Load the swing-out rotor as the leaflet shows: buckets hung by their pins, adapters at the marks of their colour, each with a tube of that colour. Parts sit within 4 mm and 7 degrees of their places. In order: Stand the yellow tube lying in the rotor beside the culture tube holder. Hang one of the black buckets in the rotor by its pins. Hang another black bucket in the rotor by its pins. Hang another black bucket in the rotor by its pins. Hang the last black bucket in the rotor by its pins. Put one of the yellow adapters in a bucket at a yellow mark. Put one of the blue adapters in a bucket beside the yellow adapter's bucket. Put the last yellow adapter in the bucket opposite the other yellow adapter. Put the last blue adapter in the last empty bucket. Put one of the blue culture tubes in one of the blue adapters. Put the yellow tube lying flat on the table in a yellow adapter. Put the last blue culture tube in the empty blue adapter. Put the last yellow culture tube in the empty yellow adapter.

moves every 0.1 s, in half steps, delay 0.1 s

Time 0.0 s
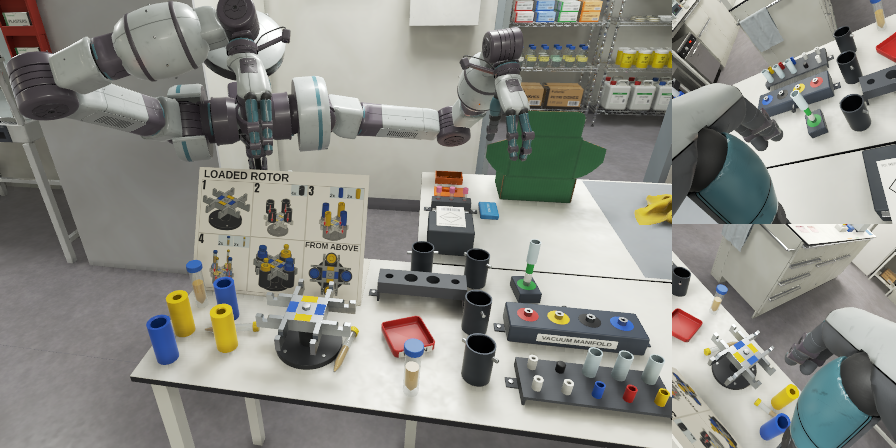C530 R455584489500600501517501402119t521486652i530630654m506630655e338557501 L601608534500600500483500598119t521514652i530370654m506370654e595631641

hold
Li499500500m500502500
Li497500500m500524498
Li494500500m500554482
Li493500499m502567454
Lm503548448
Lm502521463
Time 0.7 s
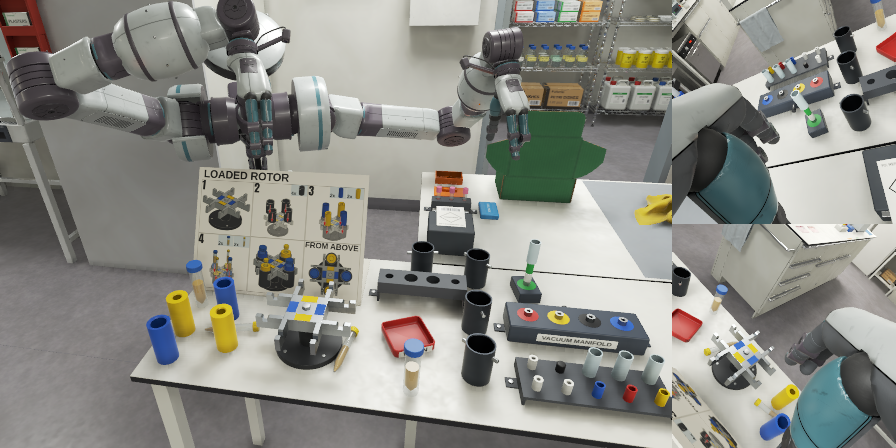C530 R455584489500600501517501402119t521486652i530630654m506630655e338557501 L601608534500600500483500598089t521514652i523373654m507435623e595631641

hold
Lm500502492
Li499501500m500500494
L489504489500506497500t500497501i499504500
L470510470501518496500t500493501i500507500
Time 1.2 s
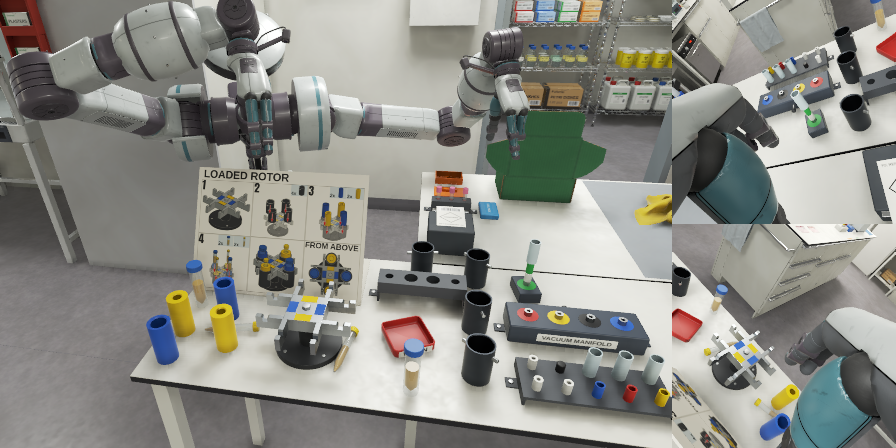C530 R455584489500600501517501402119t521486652i530630654m506630655e338557501 L601608534500600500483500599082t521514652i522377655m508446594e595631641

L449518448502530491500t500490501i500507499
L433524433500538487500t500489501i500507499
L423528426498542486500t500490500i500507499
L420528424498544486500t500490500i500508500
L420528424497546488500t500489500i500510500
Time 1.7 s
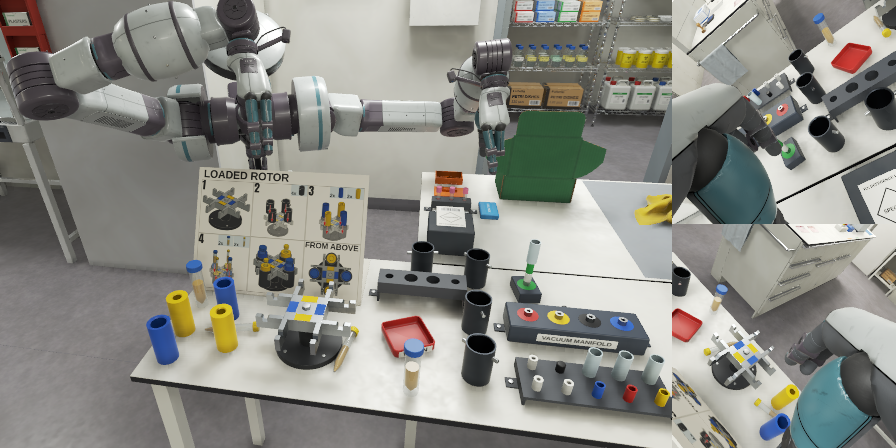C530 R455584489500600501517501402119t521486652i530630654m506630655e338557501 L586614519510600499513499599061t522499653i521390655m508445593e597622639

L421528425494546488500t500489500i500511500
L421528425494546488500t500489500i500511500
L421528425491546488500t500490500i500511500
L423528423490546490500t500490500i501511500
L423530423490546490500t500491500i501510500
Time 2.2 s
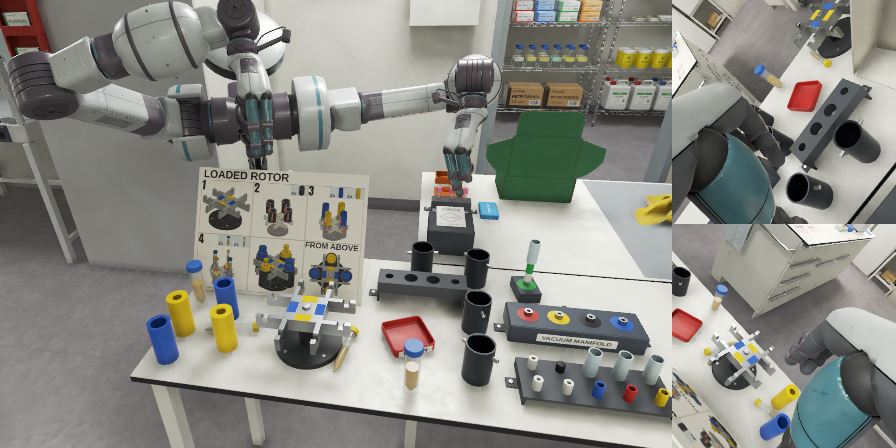C530 R455584489500600501517501402119t521486652i530630654m506630655e339557501 L566621500520597490551499586037t522483653i522406655m508445593e598600631

L423530423490546490500t500490500i501505500e491424440
L421530425489546491500t500499500i500501500e488436433
L423530426486546492500t500494499i501509499m500500498
L424528425486546492500t500499500i500502500m501500500
L424528425486546495500t500496500m500500501
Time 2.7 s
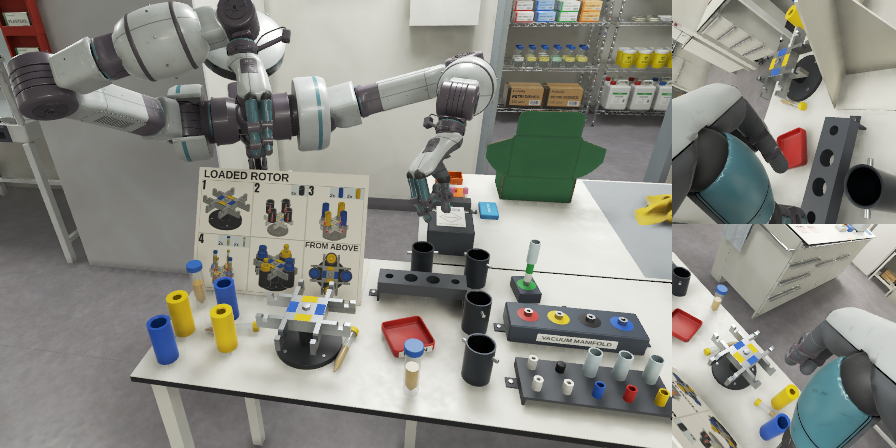C530 R455584489500600501517501402119t521486652i530630654m506630655e339557501 L547628480521594473580499559022t522473653i523416654m508445592e595580615

L424528425486546495500t500495499i500503499m500500501
L424530425485546496500t501487497i502513497m500500496
L424530425485546496500t499500500i500499500m500501500
L427532424484546498500t500502501i499494501m500500501
L427532424484546498500t499505502
